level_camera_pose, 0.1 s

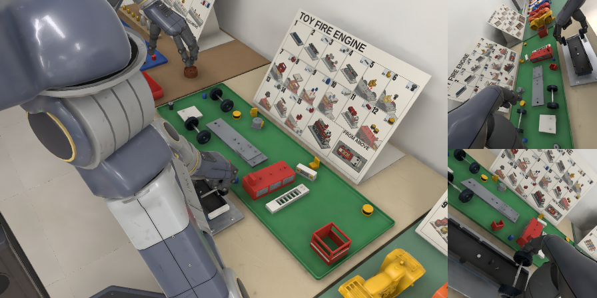R -28 674 592, 0 100 0, 82 0 58, 76, tips 15 3 125, 24 93 126, 6 93 125, -10 42 56, -22 42 51. L -138 554 953, 0 100 0, -90 0 44, 96, tips 15 12 123, 21 -106 124, 4 -106 125, -13 -107 122, -28 -104 102. Base. Camera 748, 1 68 73, 100 -1 0
R493669398500600500582500558076t500500500i500500500m500500500r500500500l500500500 L466638488500600500410500544096t500500500i500500500m500500500r500500500l500500500 B500500500

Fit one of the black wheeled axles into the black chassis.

R493670398500600500582500558061t500512501i499496501m500493500r499500501l501499501 L465638488
